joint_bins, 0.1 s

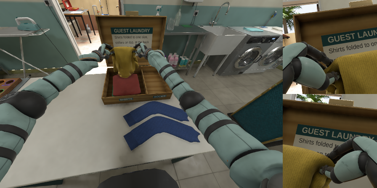R joints 75 20 -19 49 49 -23 36, 814 -70 1036, 56 63 -53, 78 -18 60, 2, tips 15 36 103, 19 50 106, 8 50 106. L joints 85 34 -61 50 15 -10 104, 815 71 1035, 56 -63 -54, -78 -18 -60, 2, tips 15 -36 103, 18 -51 106, 1 -49 105. Torso joints 196. Base. Head -9 37. Camera 178 -13 1313, 66 -12 -74, -15 -99 3

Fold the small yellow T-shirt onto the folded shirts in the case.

121 128 129 138 125 121 132 0 128 128 128 128 128 128 128 128 128 125 133 125 139 130 124 128 0 128 128 128 128 128 128 128 128 128 128 128 128 128 128 128
